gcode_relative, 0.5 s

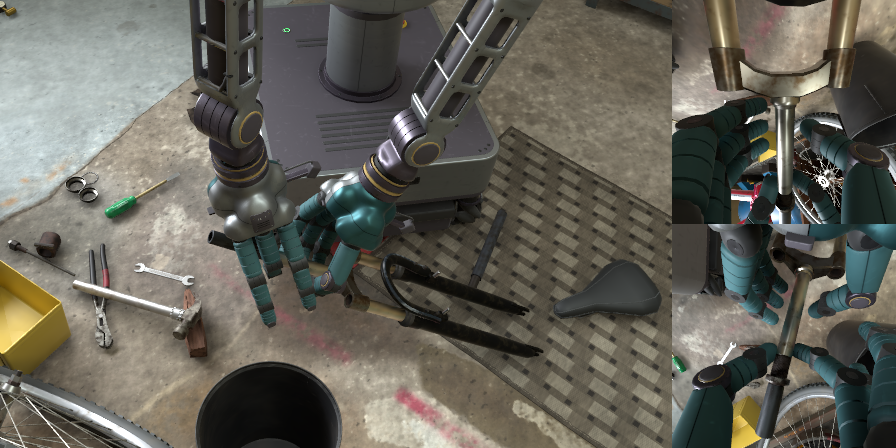R 568 -314 360, -5 15 -99, 98 19 -2, 19, tips 0 -24 232, 37 124 232, 0 24 235, -37 125 232. L 574 -234 292, 7 -50 -86, 99 -3 10, 49, tips 0 40 232, 37 -37 234, 0 -37 234, -37 -38 235. Camera 1372 -420 1402, -62 18 -76, 20 98 7

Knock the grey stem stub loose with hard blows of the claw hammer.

T1 G91 G1 X0.1 Y0.2 Z0.0 A0.0 B0.0 C0.0 S3.5
T1 M100 (middle) 0.0 -1.0 -0.7
T2 G91 G1 X0.1 Y0.2 Z0.0 A0.0 B0.0 C0.0 S38.4
T2 M100 (thumb) 0.0 -6.1 -0.1
T2 M100 (index) 0.0 6.5 -0.1
T2 M100 (middle) 0.0 6.5 -0.1
T2 M100 (ring) 0.0 7.5 0.5
